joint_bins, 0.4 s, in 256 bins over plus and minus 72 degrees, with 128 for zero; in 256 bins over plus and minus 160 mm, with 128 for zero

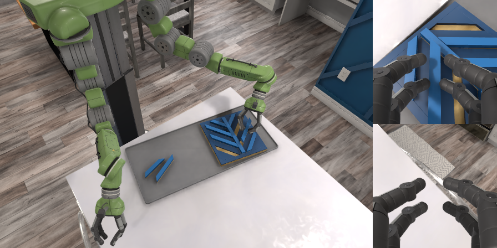R joints 30 -12 53 72 137 82 -89, 534 -546 118, 43 -61 -67, -82 -57 0, 22, tips 18 -19 147, 18 19 147, -18 18 146, -18 -18 147. L joints 15 20 53 21 79 -113 39, 641 177 84, 17 -65 -74, -97 -26 0, 21, tips 18 19 146, 18 -19 147, -18 -13 145, -18 14 145. Torso joints 800. Base. Camera 893 -578 1108, -38 47 -80, 77 63 1

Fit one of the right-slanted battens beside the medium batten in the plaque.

128 128 128 128 128 128 128 45 128 128 128 128 128 128 128 128 128 128 128 128 128 129 126 128 127 129 127 43 128 128 128 128 128 128 128 128 128 128 128 128 128 128 128 128
